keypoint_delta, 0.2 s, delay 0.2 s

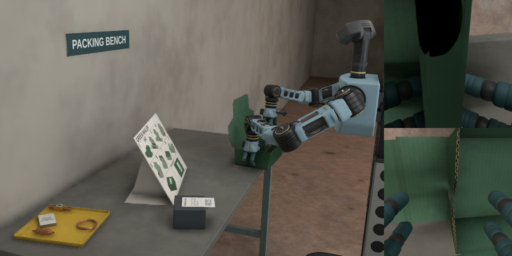R 411 601 2179, -6 99 -10, -44 -11 -89, 81, tips 18 -48 131, 19 49 131, -19 48 131, -19 -49 131. L 295 708 1948, -1 100 -1, -44 -1 -90, 14, tips 19 14 107, 19 -17 107, -19 -17 106, -19 13 107. Base. Camera 1493, 0 26 97, 100 -2 0

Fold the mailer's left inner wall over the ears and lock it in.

R594524600433485361468432444t500515493i500483494m500483493r500518494 L503502500472498443526501554t500532523i500470524m500473524r500530523 B500500501
